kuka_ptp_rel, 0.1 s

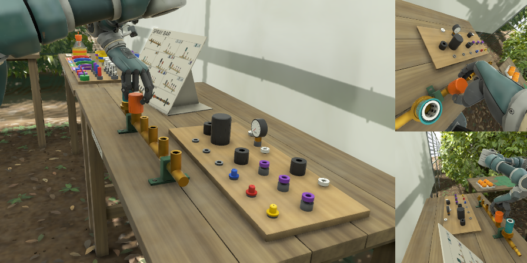R joints 105 -2 -103 100 -89 110 -19, 423 90 118, 0 0 -100, 46 -89 0, 48, tips 15 15 124, 23 79 125, 6 78 125, -10 40 66, -22 40 59. Torso joints 661. Base. Camera 94 -815 369, 48 81 -34, 87 -49 4

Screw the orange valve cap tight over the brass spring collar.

PTP_REL {A1 1.76, A2 2.27, A3 -1.15, A4 4.65, A5 -4.68, A6 -5.21, A7 -8.53}
GRIP(48.7)
